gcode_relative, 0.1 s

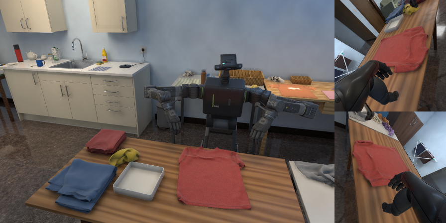R 458 -266 144, 0 0 -100, 70 71 0, 49, tips 15 15 124, 21 79 125, 4 79 126, -13 79 122, -28 82 109. L 442 218 144, 0 0 -100, -76 64 0, 49, tips 15 -15 124, 21 -79 125, 4 -79 125, -13 -80 122, -28 -81 110. Base. Camera 1638 37 843, -87 -26 -42, -28 96 -2

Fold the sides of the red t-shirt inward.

T1 G91 G1 X-0.9 Y-0.2 Z0.2 A0.0 B0.0 C0.0 S49.3
T2 G91 G1 X-0.6 Y-0.1 Z0.3
M100 (base) 1.3 -0.1 0.3
